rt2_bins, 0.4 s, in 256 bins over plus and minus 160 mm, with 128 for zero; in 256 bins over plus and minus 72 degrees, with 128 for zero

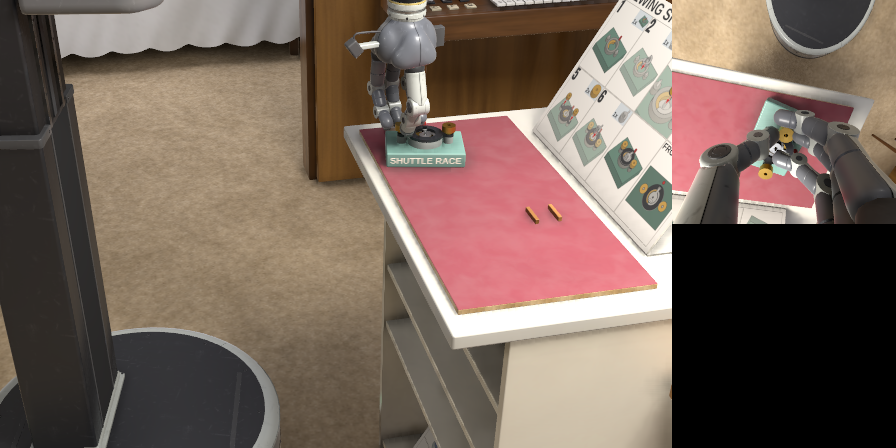R 526 -5 78, 0 0 -100, -32 95 0, 17, tips 0 -18 175, 30 -4 167, 0 22 178, -30 -4 167. Base. Camera 386 -1414 717, 2 86 -51, 100 -2 -1

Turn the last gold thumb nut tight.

0 127 128 127 128 128 52 252 128 128 128 128 128 128 128 128 128 128 128 128 128 128 128
